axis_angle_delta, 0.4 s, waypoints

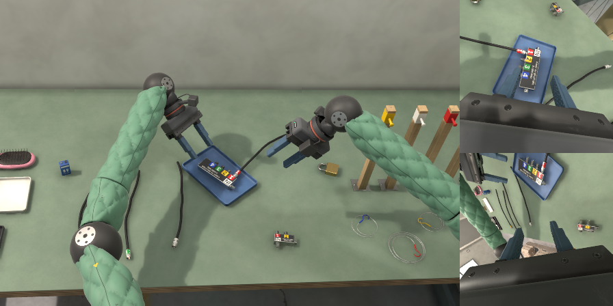R 839 146 1042, -8 62 -78, 7 -78 -62, 50. L 949 364 915, -37 -65 -66, -85 53 -3, 56. Camera -135 227 2099, 67 3 -74, 12 -99 7

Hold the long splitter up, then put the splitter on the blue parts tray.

right position: 0.0 0.0 0.0
left position: -1.5 0.8 4.5; rotation: -0.68 0.55 -0.48 0.1
